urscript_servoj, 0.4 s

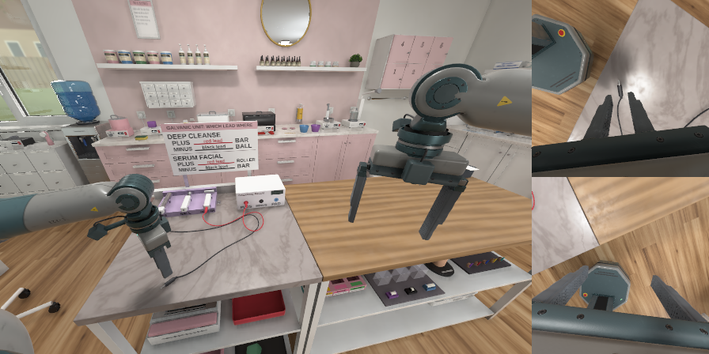R joints 116 30 -88 107 -64 98 -101, 512 -100 279, 0 0 -100, 0 -100 0, 128. L joints 100 91 -95 141 -86 93 29, 340 435 73, 0 0 -100, 35 93 0, 32. Torso joints 594. Base. Camera 139 36 548, 82 33 -46, 37 -93 0
servoj([2.0227, 0.5156, -1.5305, 1.8634, -1.1158, 1.7030, -1.7549]) # right
rq_move(0) # right
servoj([1.7444, 1.5900, -1.6527, 2.4527, -1.5043, 1.6299, 0.5020]) # left
rq_move(192) # left
set_torso([0.594])
set_base([0.000, 0.000, 0.0000])

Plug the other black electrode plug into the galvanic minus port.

servoj([1.6679, 1.5902, -1.7076, 2.4531, -1.6037, 1.5453, 0.4994]) # left
set_base([0.000, 0.000, -0.0004])
